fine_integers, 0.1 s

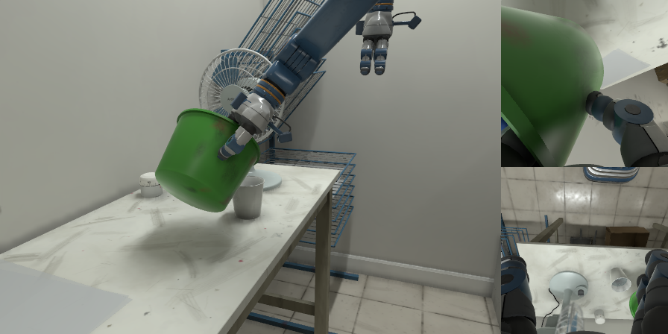R 470 -206 348, 0 0 -100, 0 100 0, 115, tips 0 -72 116, 15 70 117, -15 70 117. L 696 141 207, 50 46 -73, -62 78 6, 0, tips 0 11 114, 15 -9 119, -15 -9 119. Camera 363 773 367, 39 -88 -27, -92 -40 -3
46991,-20632,34756,0,-31403,2,11460,0,-7163,11576,1530,7044,11744,-1530,7044,11744,69646,14105,20688,-7750,23029,3798,0,0,1080,11412,1518,-884,11914,-1534,-858,11873

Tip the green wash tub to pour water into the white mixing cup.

46967,-20666,34764,-1,-31412,1,11460,0,-7162,11576,1530,7043,11744,-1530,7043,11744,69656,14776,20937,-7922,23186,3427,0,200,33,10709,1538,-165,11514,-2156,1277,10152
